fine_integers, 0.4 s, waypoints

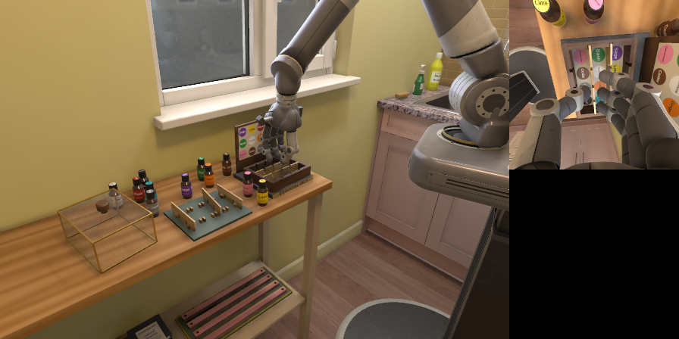R 544 88 104, 9 -3 -100, 93 -36 9, 9, tips 0 -17 176, 30 16 178, 0 15 178, -30 16 178. Base. Camera 64 930 543, 51 -73 -45, -83 -56 -1
54384,8812,10389,25371,17290,866,916,0,-1744,17596,3034,1590,17836,0,1502,17764,-3034,1551,17756,0,0,0

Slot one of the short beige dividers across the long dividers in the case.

55824,13174,13268,27865,12609,658,916,0,-1692,17624,3034,1549,17820,0,1496,17799,-3034,1479,17786,0,0,0
